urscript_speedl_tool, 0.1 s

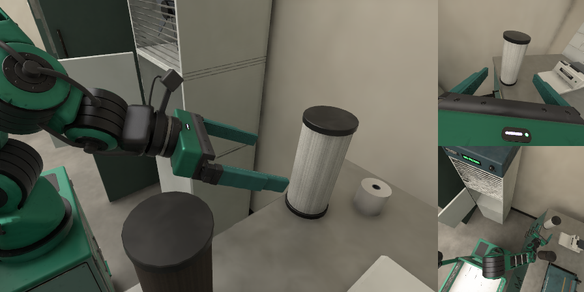R 79 277 358, 90 40 20, 23 -2 -97, 128. Camera 1319, 0 57 82, 100 0 0

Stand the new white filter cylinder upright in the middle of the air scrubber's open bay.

speedl(in_tool([0.000, -0.004, 0.003, 0.00, 0.00, 0.00]), a=5)
rq_move(0)
